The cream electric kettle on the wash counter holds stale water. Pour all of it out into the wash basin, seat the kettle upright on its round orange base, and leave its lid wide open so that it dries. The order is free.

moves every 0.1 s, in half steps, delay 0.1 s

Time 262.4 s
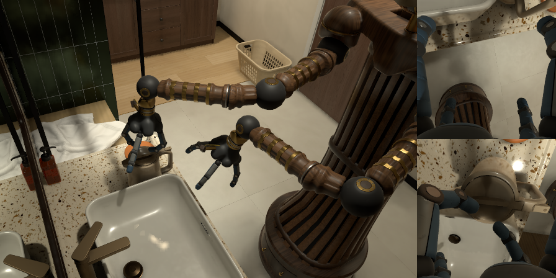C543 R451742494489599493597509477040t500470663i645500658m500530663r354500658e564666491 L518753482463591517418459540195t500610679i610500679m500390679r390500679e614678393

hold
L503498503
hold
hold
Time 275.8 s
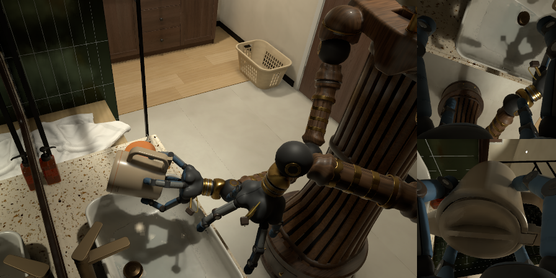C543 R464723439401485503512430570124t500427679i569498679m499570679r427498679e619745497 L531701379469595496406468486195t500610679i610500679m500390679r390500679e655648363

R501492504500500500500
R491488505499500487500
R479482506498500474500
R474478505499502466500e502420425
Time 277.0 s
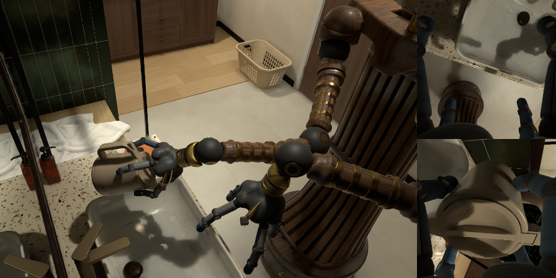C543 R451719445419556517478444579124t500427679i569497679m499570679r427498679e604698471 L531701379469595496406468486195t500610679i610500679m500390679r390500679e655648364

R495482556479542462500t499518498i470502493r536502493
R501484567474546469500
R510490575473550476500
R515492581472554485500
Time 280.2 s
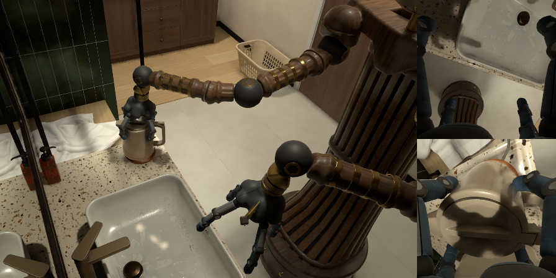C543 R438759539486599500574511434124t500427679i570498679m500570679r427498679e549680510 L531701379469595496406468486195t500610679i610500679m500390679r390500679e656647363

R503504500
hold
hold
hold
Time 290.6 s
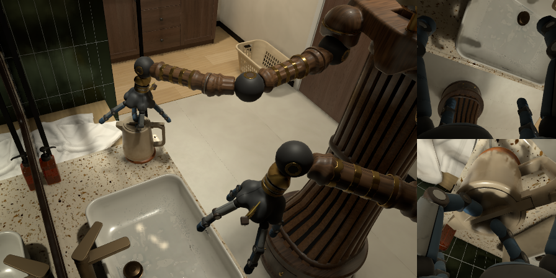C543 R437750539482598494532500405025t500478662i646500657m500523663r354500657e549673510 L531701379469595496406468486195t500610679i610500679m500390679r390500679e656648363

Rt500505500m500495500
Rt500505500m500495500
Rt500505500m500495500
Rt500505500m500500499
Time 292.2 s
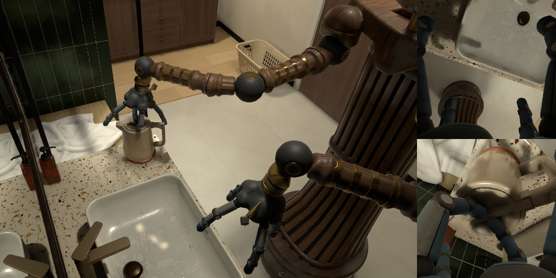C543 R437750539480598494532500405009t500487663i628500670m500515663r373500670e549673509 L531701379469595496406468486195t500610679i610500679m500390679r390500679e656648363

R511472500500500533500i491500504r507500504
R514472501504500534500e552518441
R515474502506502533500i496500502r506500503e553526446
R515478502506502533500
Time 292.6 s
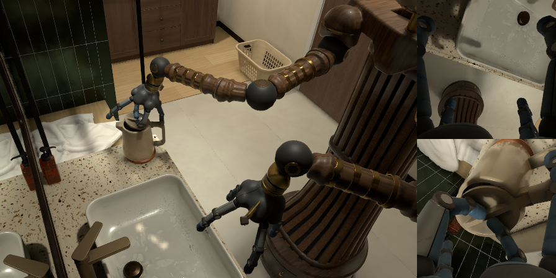C543 R438744539458591493531507405009t500487663i617500676m500515663r381500675e560673496 L531701379469595496406468486195t500610679i610500679m500390679r390500679e656647363

R517480504504502534500
R521480502503502533500
R524478502500500533500
R534476504500500533500
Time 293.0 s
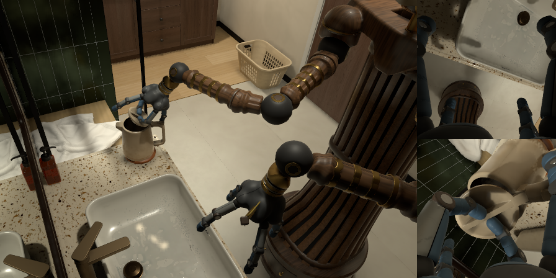C543 R441739540437577496526517405008t500487662i616500677m499515663r384500677e572679485 L531701379469595496406468486195t500610679i610500679m500390679r390500679e656648363

R549474506500502530500
R554476505499500523500
R545484505499500517500
R529494505500500511500
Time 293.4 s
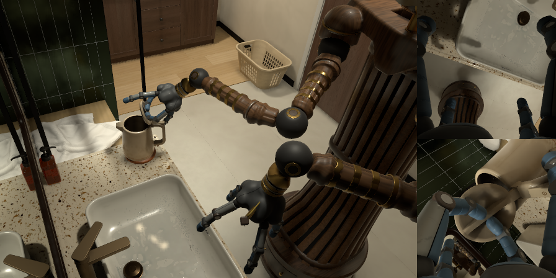C543 R450734540421562496521521405008t500487662i616500677m499515663r384500677e586687477 L531701379469595496406469486195t500610679i610500679m500390679r390500679e656648363

R514498503m502488490
R503500503
hold
Rm502490492 L503498503
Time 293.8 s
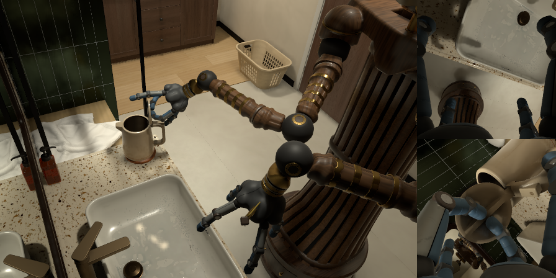C543 R453733541418558496520522405007t500487663i616500677m499513662r384500677e590691476 L531701379469595496406468486195t500610679i610500679m500390679r390500679e655648363

Rt500507494m502491494
Rt500503498m501496498
Rt500499500m500501501
hold
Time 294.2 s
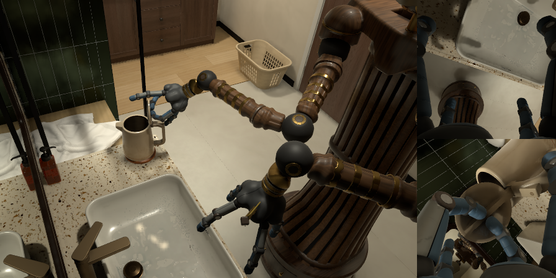C543 R453733540418558496520522405007t500486663i616500677m500513661r384500677e590691476 L531701379469595496406468486195t500610679i610500679m500390679r390500679e656648363

Rt500498499m500503500
Rt500497500m500504500
Rt500495500i502500499m500506500r498500499
Rt500491500i515500492m500508501r485500492
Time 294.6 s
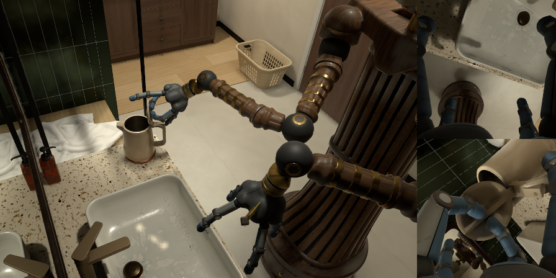C543 R453733540418558496520522405011t500484663i616500677m500515662r384500677e590691476 L531701379469595496406468486195t500610679i610500679m500390679r390500679e656648363

Rt500491500i520500489m500507501r479500489
Rt500493500i520500488r480500488
Ri515500489r485500489
Ri510500492r494500495
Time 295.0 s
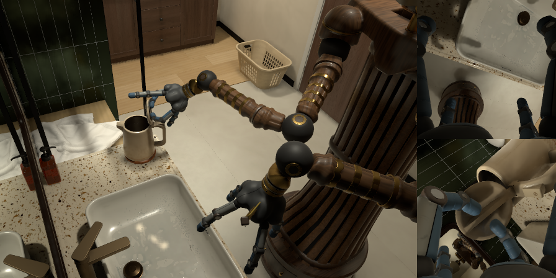C543 R453733540418558496520522405029t500474663i634500667m500523662r364500666e590691476 L531701379469595496406468486195t500610679i610500679m500390679r390500679e656648363

R503500503i507500494r496500496
R504500504t500501500r495500496
R507498505t500502500
R517492504t500503500i501500499
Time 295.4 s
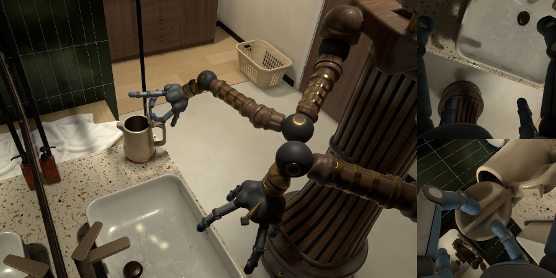C543 R454733540418558496520522405031t500473663i645500659m500523663r362500664e590691476 L531701379469595496406468486195t500610679i610500679m500390679r390500679e656648363

R527486503i501500499r495500496
R535478503
R541474503500500497500r497500497
R548460499500500489500
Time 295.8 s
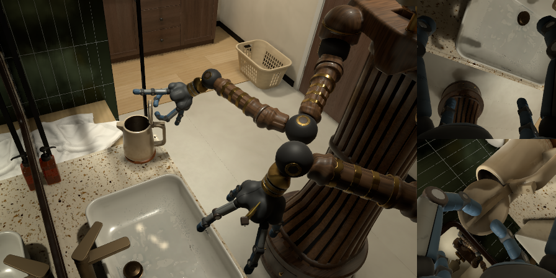C543 R459730541418558496520522405028t500476662i646500658m500523663r356500660e594690474 L531701379469595496406468486195t500610679i610500679m500390679r390500679e656648363

R555444495501500480500r497500497
R558432490501500475500r496500496
R556430487501500472500
R546442491500500476500
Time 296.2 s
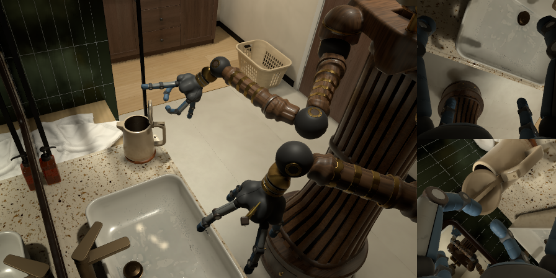C543 R471719539426567496523520405028t500476663i646500657m500523663r357500660e598676469 L531701379469595496406468486195t500610679i610500679m500390679r390500679e656648363

R531460496499500482500
R516478499500500489500
hold
hold
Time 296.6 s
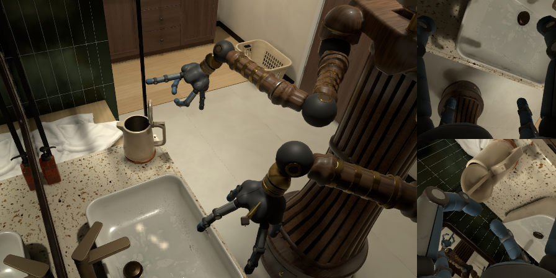C543 R479710537436576497525517405028t500476663i646500657m500523663r357500660e599663468 L531701379469595496406468486195t500610679i610500679m500390679r390500679e655648363

hold
hold
R503498503
hold
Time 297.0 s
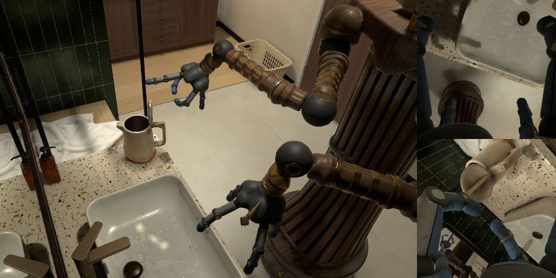C543 R479710537436577497526517405028t500476663i646500657m500523663r357500660e599663468 L531701379469595496406468486195t500610679i610500679m500390679r390500679e656648363

hold
hold
hold
hold
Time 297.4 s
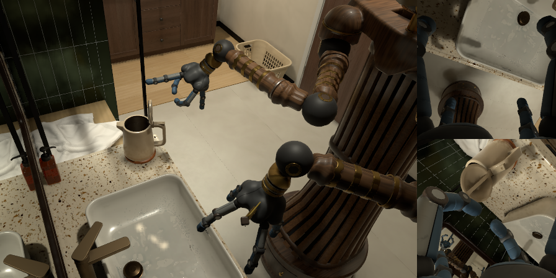C543 R479710537436577497526517405028t500476663i646500657m500523663r357500660e599663468 L531701379469595496406468486195t500610679i610500679m500390679r390500679e656648363

hold
hold
hold
hold
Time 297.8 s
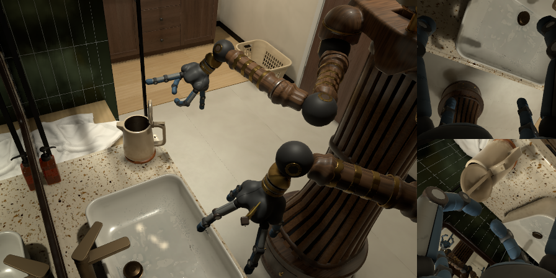C543 R479710537436577497526517405028t500476663i646500657m500523663r357500660e599663468 L531701379469595496406468486195t500610679i610500679m500390679r390500679e656648363

hold
hold
hold
hold
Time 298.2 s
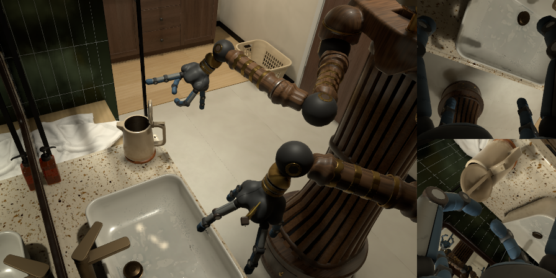C543 R479710537436577497526517405028t500476663i646500657m500523663r357500660e599663468 L531701379469595496406468486195t500610679i610500679m500390679r390500679e656648363

done
